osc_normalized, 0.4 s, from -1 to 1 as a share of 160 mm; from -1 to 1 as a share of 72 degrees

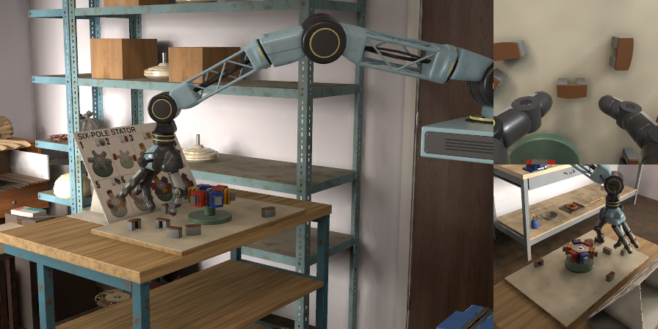R 792 562 932, 6 1 -100, 100 5 6, 52, tips 0 -38 176, 30 125 157, 0 36 178, -30 124 157. Camera -572 1931 1385, 60 -78 -17, -79 -61 0

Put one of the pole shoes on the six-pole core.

[-0.019, 0.008, -0.191, 0.000, 0.000, 0.027, 0.52, 0.000, 0.054, 0.001, 0.000, 0.000, 0.000, 0.000, -0.034, 0.001, 0.000, 0.000, 0.000]
